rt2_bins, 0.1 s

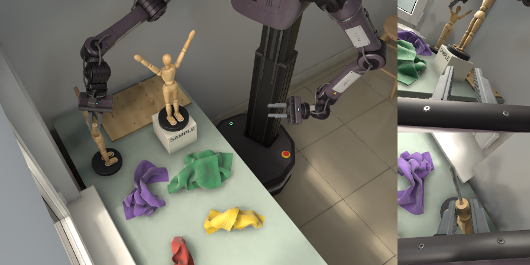R 737 -268 1072, 43 8 -90, 63 -74 24, 18. L 193 150 911, 64 -76 12, -72 -54 43, 30. Base. Camera 1184 534 2207, -46 -35 -82, -59 81 -2

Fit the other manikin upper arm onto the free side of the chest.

0 128 128 128 128 128 128 230 128 128 128 128 128 128 186 128 128 128
